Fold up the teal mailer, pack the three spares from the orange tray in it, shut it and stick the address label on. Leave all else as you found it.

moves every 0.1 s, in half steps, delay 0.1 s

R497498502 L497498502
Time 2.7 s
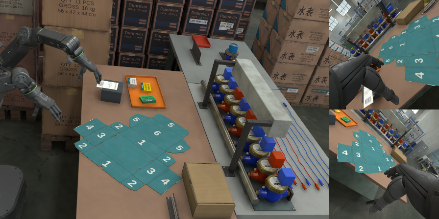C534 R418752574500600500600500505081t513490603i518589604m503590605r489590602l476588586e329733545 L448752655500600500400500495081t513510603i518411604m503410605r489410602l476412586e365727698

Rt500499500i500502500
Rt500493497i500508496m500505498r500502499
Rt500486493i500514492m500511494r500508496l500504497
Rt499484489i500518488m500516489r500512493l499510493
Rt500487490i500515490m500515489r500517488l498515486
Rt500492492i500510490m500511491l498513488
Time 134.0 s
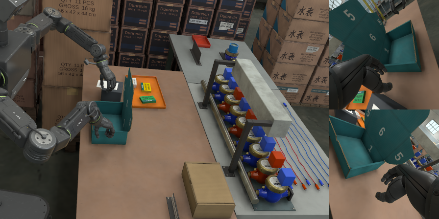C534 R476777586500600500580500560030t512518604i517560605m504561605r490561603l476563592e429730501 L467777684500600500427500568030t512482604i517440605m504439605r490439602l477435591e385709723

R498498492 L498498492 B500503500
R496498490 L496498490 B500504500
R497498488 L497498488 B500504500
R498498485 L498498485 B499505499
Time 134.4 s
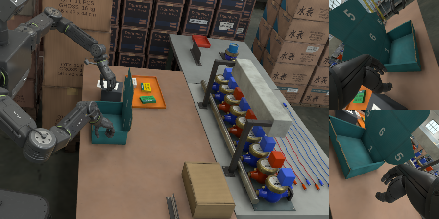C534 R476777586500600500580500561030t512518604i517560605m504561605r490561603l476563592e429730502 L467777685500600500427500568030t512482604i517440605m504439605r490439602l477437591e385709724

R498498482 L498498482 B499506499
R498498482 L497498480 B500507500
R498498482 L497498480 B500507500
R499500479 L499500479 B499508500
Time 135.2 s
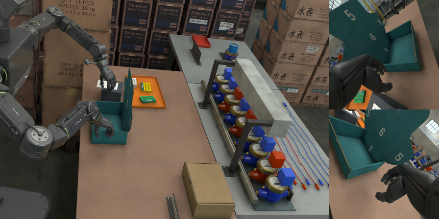C534 R476777587500600500580500560030t512518604i517560605m504561605r490561603l476563592e426729503 L467777685500600500427500568030t512482604i517440605m504439605r490439602l477437591e387709730

R500500469 L497498469 B499512499
R497498469 L496498467 B499512499
R498498466 L496498467 B499513499
R500500465 L497498464 B499513499
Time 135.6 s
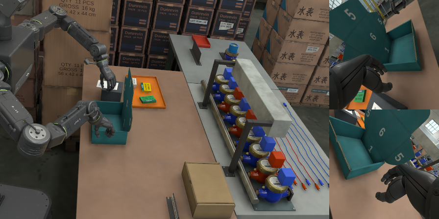C534 R476777587500600500580500560030t512518604i517560605m504561605r490561603l476563592e423729505 L467777685500600500427500568030t512482604i517440605m504439605r490439602l477437591e388709735

R499500463500498500500 L497498464 B499514500
R499500463 L497498462 B499514500
R497498462 L496498460e526498496 B499515499
R498498459 L496498460e527496495 B499515499
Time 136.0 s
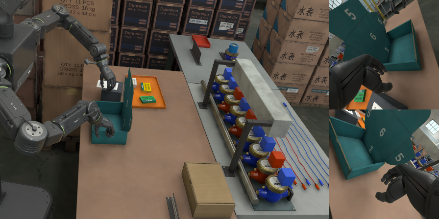C534 R476777587500600500580500561030t512518604i517560605m504561605r490561603l476563592e420728507 L467777685500600500427500568030t512482604i517440605m504439605r490439602l477437591e391709740

R497498457 L498498459 B499516499
R498498459 L497498457 B499516500
R499500456 L497498457 B499516499
R499500456 L497500457 B499516499
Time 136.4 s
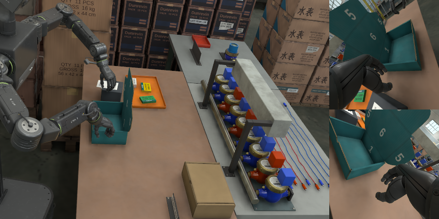C534 R476777587500600500580500561030t512518604i517560605m504561605r490561603l476563592e416726510 L467777686500600500427500568030t512482604i517440605m504439605r490439602l477437591e395709745

R499500453 L498500454 B499517499
R498498454 L497500453 B499518500
R498498454 L497498453 B499518499
R499498456 L496498455 B499518499
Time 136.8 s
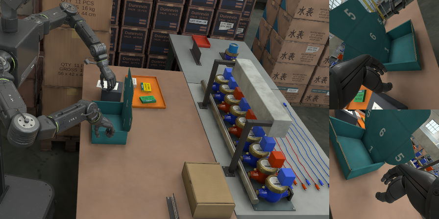C534 R476777587500600500580500560030t512518604i517560605m504561605r490561603l476563592e412725513 L467777686500600500427500568030t512482604i517440605m504439605r490439602l477437591e400709751

R499498453e480484482 L497498453500498500500 B499518499
R498500452 L497498453 B499518500
R498498452 L497498453 B499518499
R498500452 L497498453 B499518499
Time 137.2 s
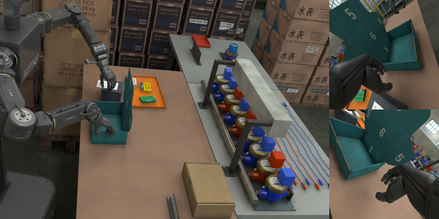C534 R476777588500600500580500560030t512518604i517560605m504561605r490561603l476563592e408723518 L467777686500600500427500568030t512482604i517440605m504439605r490439602l477437591e405710757

R499498453 L497498453e540500480 B499518499
R499498453500498500500 L497500453e540500480 B499518500
R499498453 L497500453e540502478 B499518499
R499498453 L497500453e538504479 B499517499
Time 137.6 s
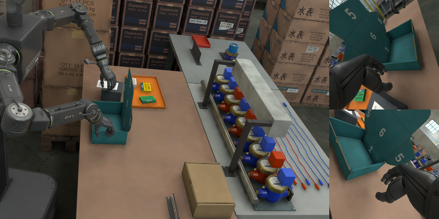C534 R476777588500600500580500560030t512518604i517560605m504561605r490561603l476563592e404721522 L467777686500600500427500568030t512482604i517440605m504439605r490439602l477437591e411710762

R498498454 L497498453e539504476 B499517499
R497500453 L497498453 B499517499
R498500454 L498498454 B499518499
R499500456 L498498454 B499517500
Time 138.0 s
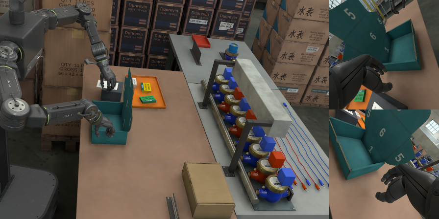C534 R476777587500600500580500561030t512518604i517560605m504561605r490561603l476563592e400720527 L467777685500600500427500568030t512482604i517440605m504439605r490439602l477437591e417711765

R500498458 L497498457 B499517500
R499498456 L497500457 B499516499
R497498457 L497498457 B499516499
R498500459 L498498459 B499516499
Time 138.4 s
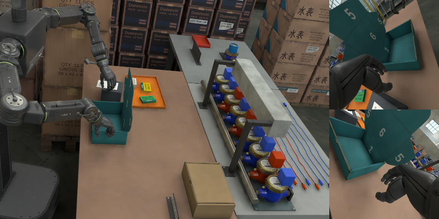C534 R476777587500600500580500560030t512518604i517560605m504561605r490561603l476563592e397719533 L467777686500600500427500568030t512482604i517440605m504439605r490439602l477437591e423712769

R498500459 L496498460499498498500 B499516499
R499498463 L496500463 B499515499
R499498463 L496500463 B499514500
R499498463 L496498463 B499514500
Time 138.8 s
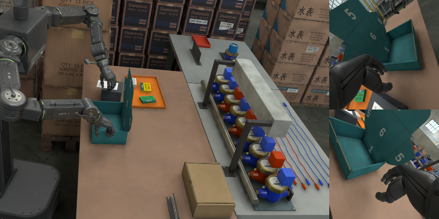C534 R476777587500600500580500560030t512518604i517560605m504561605r490561603l476563592e394718538 L467777686500600500427500568030t512482604i517440605m504439605r490439602l477437591e427713771

R499498463 L497498464 B499513499
R498498466 L498498466 B499513499
R497498469 L497500469 B499512500
R498498471 L498500471e524498474 B499512500
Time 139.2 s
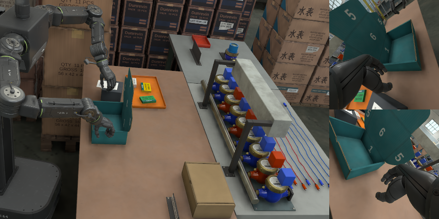C534 R476777587500600500580500560030t512518604i517560605m504561605r490561603l476563592e392718543 L467776685500600500427500568030t512482604i517440605m504439605r490439602l477437591e432714773

R498498473 L498500473e523498472 B500511499
R498500473500498500500 L498498473e520498476 B500510499
R499500475 L499500475 B500509500
R500500477 L497498476 B499509500
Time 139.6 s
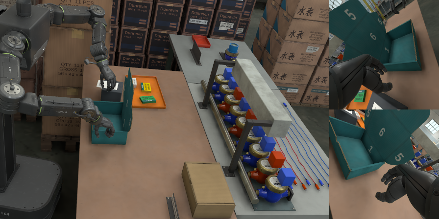C534 R476777587500600500580500560030t512518604i517560605m504561605r490561603l476563592e390717547 L467777685500600500427500568030t512482604i517440605m504439605r490439602l477437591e435714773

R499498479 L496498479 B499508500
R498498482 L496498482 B499507499
R497498483 L497498483 B500507500
R499498484 L499500484 B500506500
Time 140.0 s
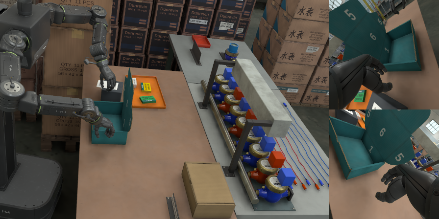C534 R476777587500600500579500561030t512518604i517560605m504561605r490561603l476563592e389717550 L467777685500600500427500568030t512482604i517440605m504439605r490439602l477437591e437715774

R499498487 L499500487 B500505500
R498498489 L498500489 B500504499
R496498490 L496498490 B500504500
L499498494
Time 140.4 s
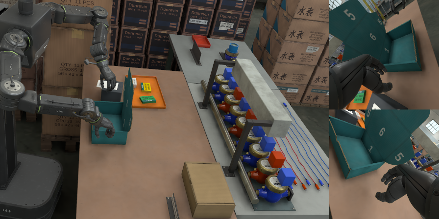C534 R476777586500600500580500561030t512518604i517560605m504561605r490561603l476563592e389717552 L467777685500600500427500568030t512482604i517440605m504439605r490439602l477437591e439715774

R498498497 L498498497 B499502500
hold
hold
hold
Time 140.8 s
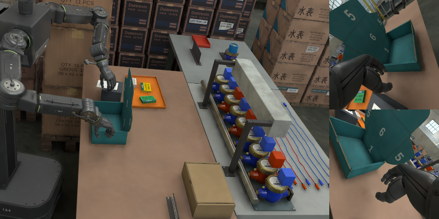C534 R476777586500600501580500561030t512518604i517560605m504561605r490561603l476563592e388717553 L467777685500600500427500568030t512482604i517440605m504439605r490439602l477437591e439716774

hold
hold
R498498501
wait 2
R511498503500496500500 L537502522500478500500t500506500i500494500m500495500r500494500l500495500
R523498502500492500500 L577506544500458500500t500511500i500489500m500489500r500489500l500490500
R523498502 L611510561500440500500t500516500i500485500m500485500r500487500l500486499
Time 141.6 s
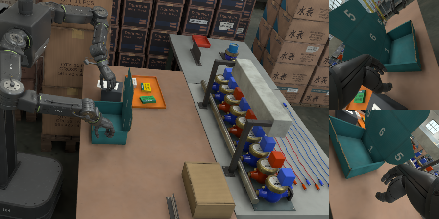C534 R476777586500600500579500561030t512518604i517560605m504561605r490561603l476563592e389717553 L468777685500600500426500567032t512483604i517438605m504438605r490438602l477436592e439716774

L623512570500432500500t500517500i500483500m500483500r500485500l500486497
L627512572500428500500t501517499i500486500m500483500r500483500l500487495e509506485
L627512572499428498500t501517496i500483496m500482497r500483498l500488493e514506477
L627510572501428497500t500514495i500485494m500485495r500484495l500487492e519508467
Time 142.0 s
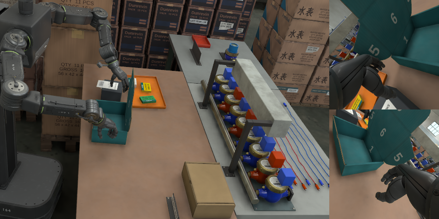C534 R479777586499600501577500563030t512518604i517560605m504561605r490561603l476563592e392718554 L486779694499600500408500539072t512503604i517418605m504418606r490419603l477418589e439717774

L630510573501428497500t500510496e522508460
L630512573501426497500m500496498
L630512573501426497500
L627512572501426497500
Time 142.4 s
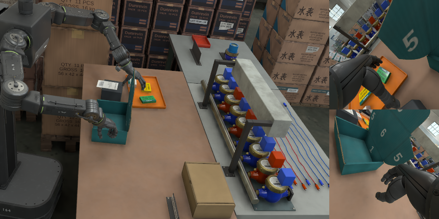C534 R479777586500600500577500563030t512518604i517560605m504561605r490561603l476563592e392718554 L506781705500600500400500502081t513517600i517403600m503403601r490403598l477406581e442718769

L620510569502432499500
L588506551502450499500
L549502531501470497500
hold
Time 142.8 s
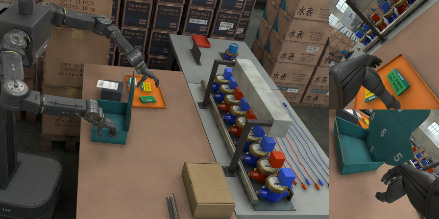C534 R479777586500600500577500563030t512518604i517560605m504561605r490561603l476563592e392718554 L525782715499600500406499466081t513518599i517403599m503403601r490403598l477406581e447721757

hold
hold
hold
L498500501500500500500
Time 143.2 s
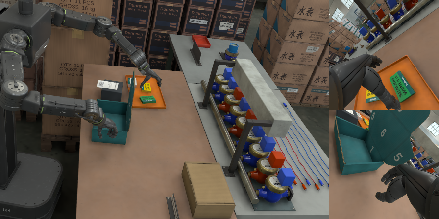C534 R479777586500600501577500563030t512518604i517560605m504561605r490561603l476563592e392718554 L527782717501600500408500460081t513518599i517403599m503403601r490403598l477406581e448721755

hold
R498496504
R499496506
hold
hold
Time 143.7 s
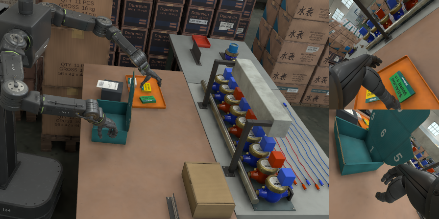C534 R479777587500600501577500563030t512518604i517560605m504561605r490561603l476563592e392718554 L527783717500600500408500460081t513518599i517403599m503403601r490403598l477406581e448721755

hold
hold
L497534499
L497570499e502530473
L496594498500502500500
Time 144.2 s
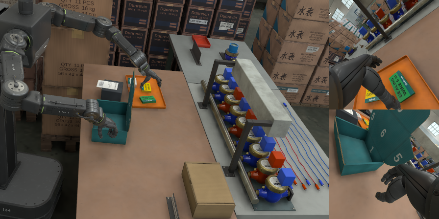C534 R479777587500600501577500563030t512518604i517560605m504561605r490561603l476563592e392718554 L528785717500600500408500460081t513518599i517403599m503403601r490403598l477406581e448722755

L499594498
L497586499
L497574499
L497550502
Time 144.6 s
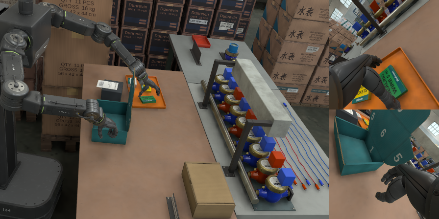C534 R479777587500600501577500563030t512518604i517560605m504561605r490561603l476563592e392718554 L528799716500600500408500461081t513518599i517403599m503403601r490403598l477406581e447728750

hold
L497510502
hold
hold
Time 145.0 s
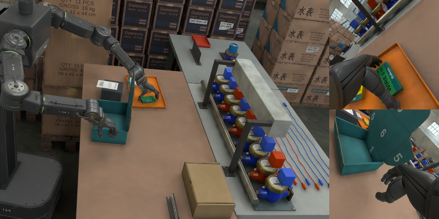C534 R479777587500600501577500563030t512518604i517560605m504561605r490561603l476563592e392718554 L527804716500600500408500461081t513518599i517403599m503403601r490403598l477406581e447732748

hold
L498498501
hold
Lt500494503i500504503m500504503r500505503l500509506
hold
Li500506504m500505503r500505503
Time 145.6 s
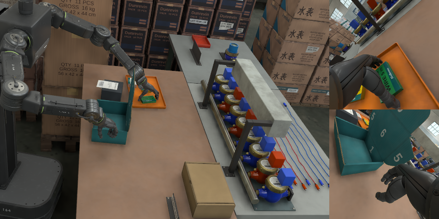C534 R479777587500600501577500563030t512518604i517560605m504561605r490561603l476563592e392718554 L528804716500600500408500461081t513515601i517404601m503405602r490405599l477411585e447732747

Lt500496502i500508503m500506502r500505502l500504502
Li500507503m500506502r500505501l500505502
Lt500496502i500503501m500505501r500505501l500505502
Lt501500500i500499500m500505500r500506500l499505502
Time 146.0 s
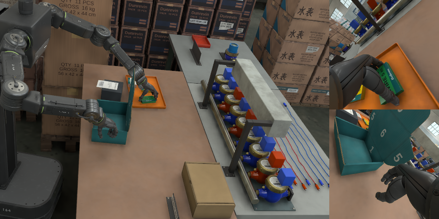C534 R479777587500600501577500563030t512518604i517560605m504561605r490561603l476563592e392718554 L528804716500600500408500461081t513512603i517413605m504412605r490412602l478421590e447732747

Lm500504500r500505500l499505501
Lm500505500r500505500l499505500
Lt500499500m500505500r500499500
Lt499492503i500503501m499500500r500501500l499490497
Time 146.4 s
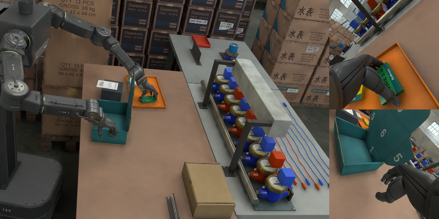C534 R479777587500600501577500563030t512518604i517560605m504561605r490561603l476563592e392718554 L528804716500600500408500461081t514514602i517412605m503416605r490417602l477430593e447732747

Lt499487504i500505502m500500501r500502500
Lt499483504i500507502m500502500
Li500507502m501505500r500503501
hold
Lt500486503
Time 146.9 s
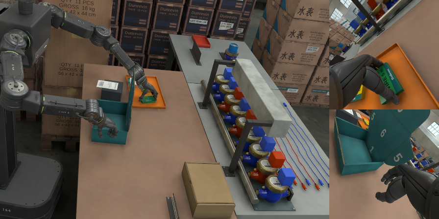C534 R479777587500600501577500563030t512518604i517560605m504561605r490561603l476563592e392718554 L528804716500600500408500461081t513510603i517414605m503416605r490416602l477420590e447732747

hold
Lr500502500
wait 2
L497486502
L497460502
L498428501
L498400504e509448530
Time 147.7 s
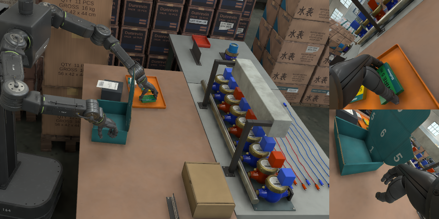C534 R480777587500600501577500563030t512518604i517560605m504561605r490561603l476563592e392718554 L527802716500600500408500461081t513510603i517414605m504416605r490416602l477420590e447731748

L492386495500506500500e508442532
L482390485500514500500e503442538
L468410463500530500500e499454536
L453438442500548500500e495468534
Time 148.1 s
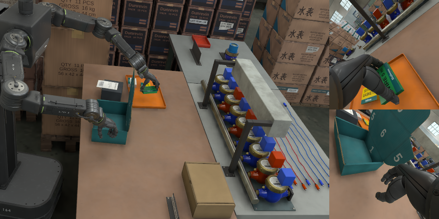C534 R479777587500600501577500563030t512518604i517560605m504561605r490561603l476563592e392718554 L526785715501600500406501465081t513510603i517414605m504416605r490416602l476420590e448723754

L439466425501562502500t501487503r500503501e493480528
L429482412501572502500
L425494405501578502500
L423496402498580501500
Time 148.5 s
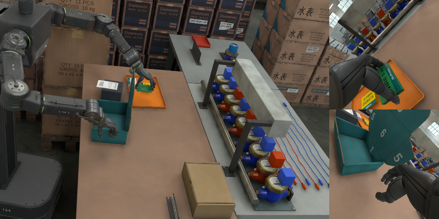C534 R479777587500600501577500563030t512518604i517560605m504561605r490561603l476563592e392718554 L518779703501600501400501496081t514510603i517414605m504416605r490417602l477420590e447719759

L422498400498582501500
L422498400498582501500e503496493
L419500399498582501500t498487503r500501500e508492483
L421500398498582501500
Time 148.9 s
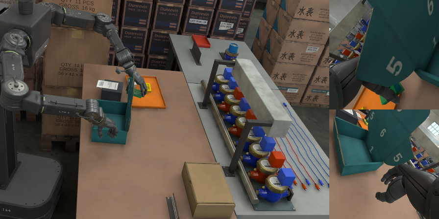C534 R479777587500600501577500563030t512518604i517560605m504561605r490561603l476563592e392718554 L506779688501600501408500538081t514510603i517414605m504416605r490417602l477420590e446718761

L421500398498582501500
L422498400500580500500
L422498400500580500500
L422496400500580500500t501488503r500503500
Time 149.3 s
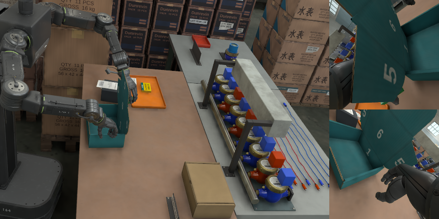C534 R479777587500600501577500563030t512518604i517560605m504561605r490561603l476563592e392718554 L494779672500600501433500574081t512510603i517414605m504416605r490416602l477420590e448717757

L422498400498582501500
L423498402498582501500
L433498419497568499500e512510439
L456496447497544499500
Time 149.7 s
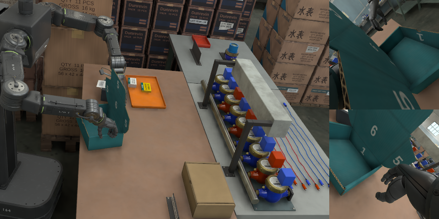C534 R479777587500600501577500563030t512518604i517560605m504561605r490561603l476563592e392718554 L483779656500600501470499595081t513511603i517414605m504416605r490416602l477420590e450718748

L475498475
hold
hold
hold
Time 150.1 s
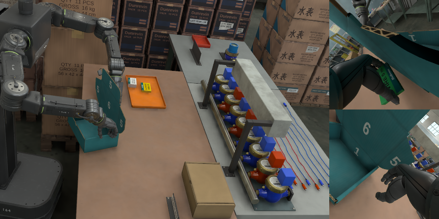C534 R479777587500600501577500563030t512518604i517560605m504561605r490561603l476563592e392718554 L479779651501600500484500599081t513511603i517414605m504416605r490417602l477420590e451718743

hold
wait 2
L497498507
hold
hold
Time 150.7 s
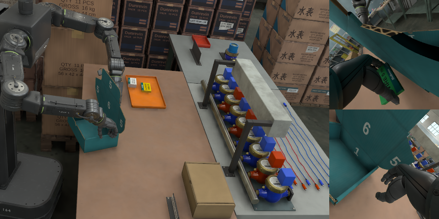C534 R479777587500600501577500563030t512518604i517560605m504561605r490561603l476563592e392718554 L479779651501600500484500599081t513511603i517414605m504416605r490417602l477420590e451718743

hold
hold
L463506474500484500500
L426514445501468502500
L398522422501458502500t500488503i499505501m500504501r500503501
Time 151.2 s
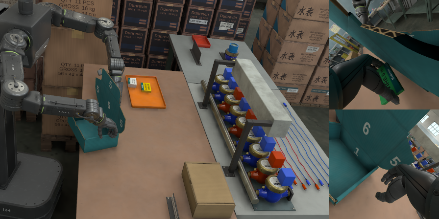C534 R479777587500600501577500563030t512518604i517560605m504561605r490561603l476563592e392718554 L478779651500600500482500598081t513511603i517414605m504416605r490417602l477420590e451718743

L392530416500456500500
L410548431497462499500
L434570449497470499500
L461596470t500484504i502505502m500501500r500500499
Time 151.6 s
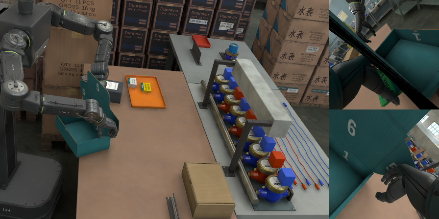C534 R479776586500600501577500563030t512518604i517560605m503560605r490561603l476563592e392718554 L463783639499600502461498592081t513512603i515415605m503418606r489418603l477420590e452720733

L481622484498492497500
R505504497 L504502495500500500500
Lr500503501
hold
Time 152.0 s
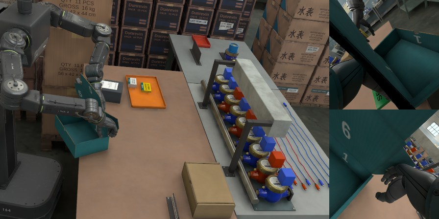C534 R479776587500600501577500563030t512518604i517561605m504561605r490561603l476563592e392718555 L459784638496600502455497589081t512509604i511413604m502415606r489417602l477420590e451722731

hold
Lt498487503m500504500r500501500
Rm500501500 L498502504
L500502504498502497500
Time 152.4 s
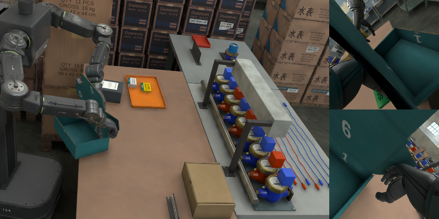C534 R479777586500600501578500563030t512518604i517561605m503560605r490561603l476563592e392718554 L460784636496600502454496589081t514508604i513414605m503415606r490417602l477420590e452722730

L500500504
L500500504
L500498504t500488503i502506502r500502500l500499500
L500498504
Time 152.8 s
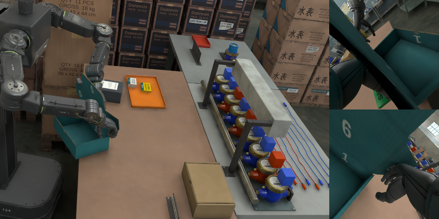C534 R479777586500600501577500563030t512518604i517561605m503560605r490561603l476563592e392718554 L460783637496600502455497589081t513508604i514414605m503415606r490416602l477420590e452722731

Rm500501500 L500496504
Rm500501500
Lt500487503i500506502r501503501
hold
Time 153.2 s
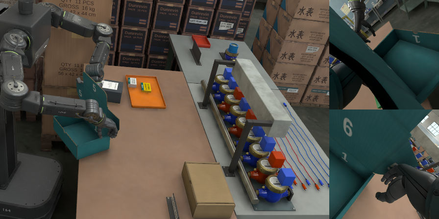C534 R479777586500600501577500563030t512518604i517561605m503561605r490561603l476563592e392718554 L460783637497600502455497589081t513508604i515414605m503415606r490416602l477419589e452722731

hold
Rm500499500 L504498507t500487503m500504500r500501500
L511498510
L517496516
